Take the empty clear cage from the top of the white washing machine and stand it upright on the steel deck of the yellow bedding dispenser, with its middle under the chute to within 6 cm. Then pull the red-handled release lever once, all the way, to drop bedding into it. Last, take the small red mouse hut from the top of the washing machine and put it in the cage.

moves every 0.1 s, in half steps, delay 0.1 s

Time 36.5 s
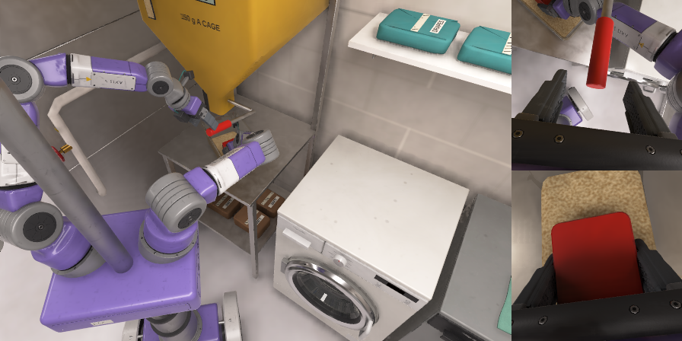C548 R465751513469578555587500549083e497660423 L454656446539589524582478448070e366584401

R500500500500500500510
hold
hold
hold
R500498500
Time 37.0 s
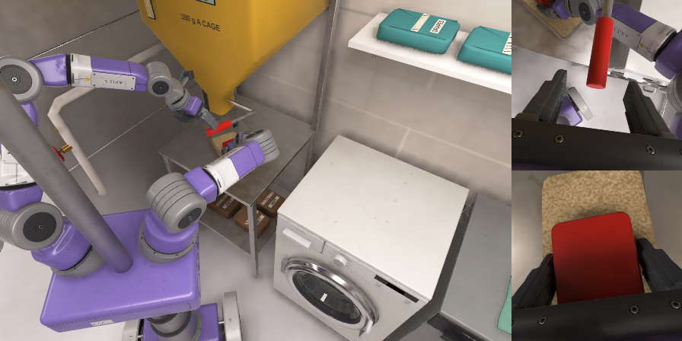C548 R465751513469578555587500549093e497660423 L454656446539589524582478448070e366584401

R501482498
R504464493504500501500
R500450494514502505500
R497448495523506508500
R491450498530508511500
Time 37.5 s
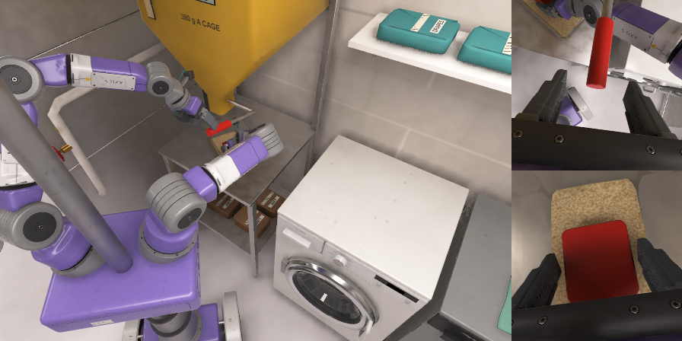C548 R465743512468573561588498548093e500653422 L454656446539589524582478448070e366584401

R488454501532510512500
R490458501534510512500
R492458500534510510500
R494458500534510510500
R493456498534510512500
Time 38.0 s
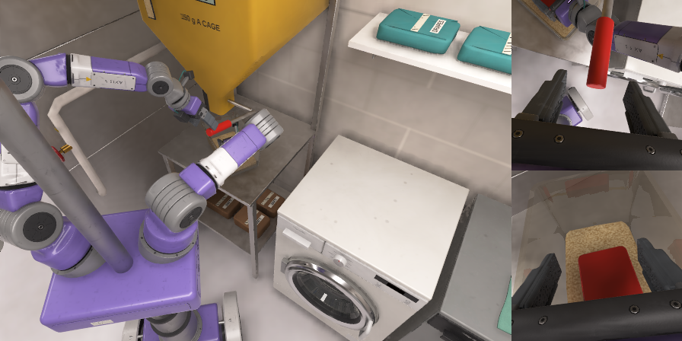C548 R463730512469548582592494538093e499642423 L454656446539589524582478448070e366584401

R497454482534512512500e525518477
R507450463530512513500
R521454439522508511500
R530460419513506509500
R535466408505504509500
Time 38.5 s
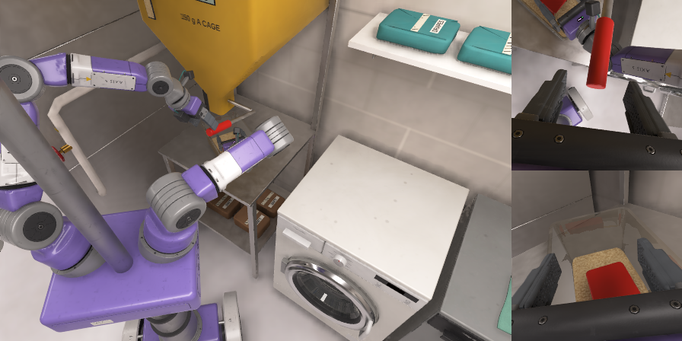C548 R465718502474523594596495528093e506643416 L454656446539589524582478448070e366584401

R537470405500502508500
R539474405500502508500
R537476407500502506500e532468433
R534478418500502506500
R527482433500502506500
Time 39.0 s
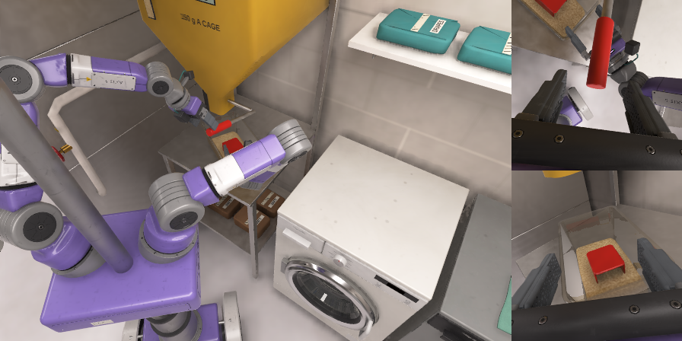C548 R475711476476521595597502524093e516633400 L454657446539589524582478448070e366584401

R520488451
R514496467
R506500484
R503500495
hold
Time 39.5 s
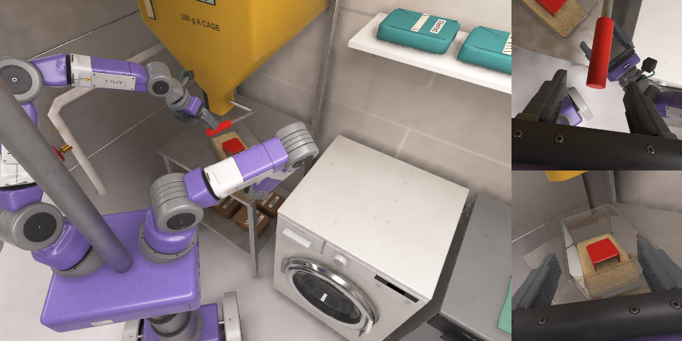C548 R479708467476520595597504524093e518629391 L454656446539589524582478448070e366584401

hold
hold
hold
hold
hold
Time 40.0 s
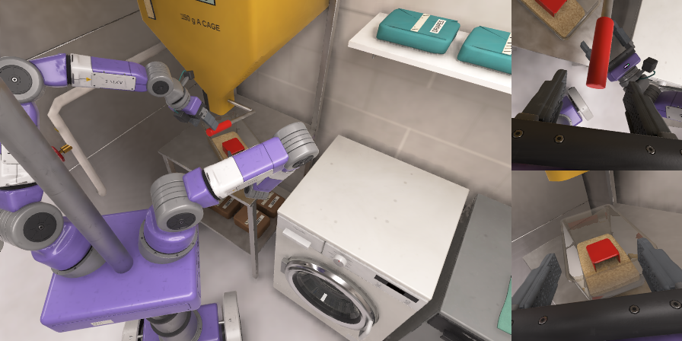C548 R480708467476520595597504524093e518629391 L454656446539589524582478448070e366584401

hold
hold
hold
hold
hold
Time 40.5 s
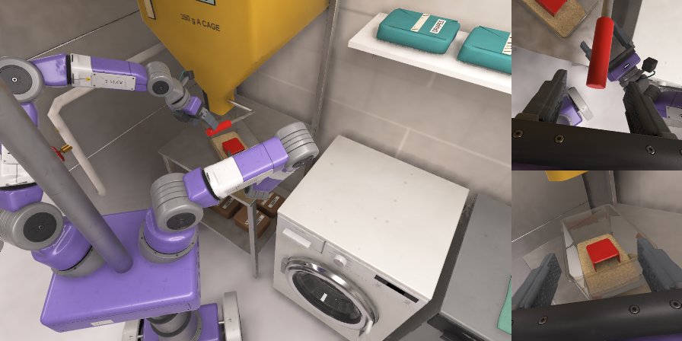C548 R479708467476520595597504524093e518629391 L454656446539589524582478448070e366584401

done
